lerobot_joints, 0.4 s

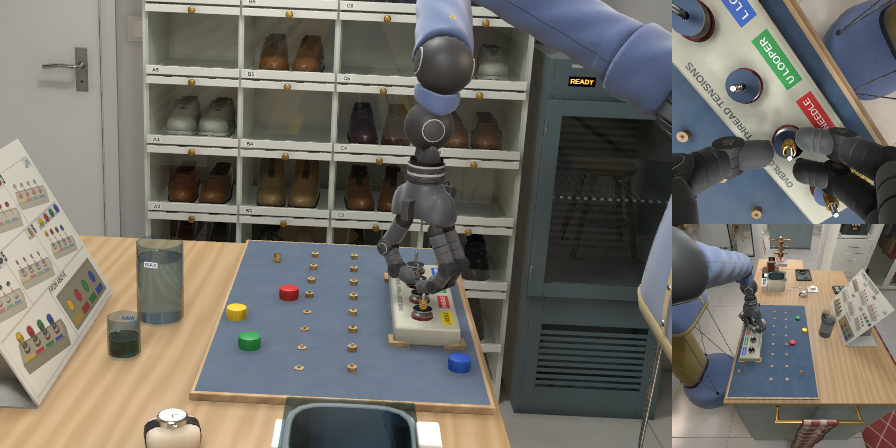R joints 120 32 -117 136 -65 10 48, 525 -116 66, 0 -1 -100, -80 60 0, 17, tips 0 -20 158, 15 19 160, -15 19 160. Torso joints 637. Camera 563 1376 610, 6 -96 -29, -100 -8 4
{"j1.pos": 120.1, "j2.pos": 32.0, "j3.pos": -117.2, "j4.pos": 136.3, "j5.pos": -65.5, "j6.pos": 10.4, "j7.pos": 47.5, "grip.pos": 11, "thumb_x.pos": 0.0, "thumb_y.pos": -20.2, "thumb_z.pos": 158.4, "index_x.pos": 15.2, "index_y.pos": 18.8, "index_z.pos": 160.0, "middle_x.pos": -15.2, "middle_y.pos": 18.9, "middle_z.pos": 159.8, "t1.pos": 637.1}

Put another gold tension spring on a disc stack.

{"j1.pos": 123.6, "j2.pos": 36.3, "j3.pos": -118.2, "j4.pos": 132.3, "j5.pos": -67.6, "j6.pos": 15.1, "j7.pos": 39.3, "grip.pos": 11, "thumb_x.pos": 0.0, "thumb_y.pos": -20.4, "thumb_z.pos": 158.3, "index_x.pos": 15.2, "index_y.pos": 18.5, "index_z.pos": 159.9, "middle_x.pos": -15.2, "middle_y.pos": 19.2, "middle_z.pos": 159.8, "t1.pos": 636.7}
